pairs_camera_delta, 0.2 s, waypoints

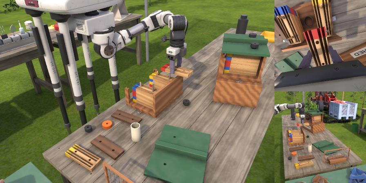R 192 -113 1055, 5 85 52, 62 -44 65, 55. Base. Camera 672, -5 -85 -53

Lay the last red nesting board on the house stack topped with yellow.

position x=-30 y=-26 z=+38 rotation rx=+0.4 ry=+0.1 rz=-0.1 grip=-11 | base forward=+0 left=+0 turn_left=+0.0
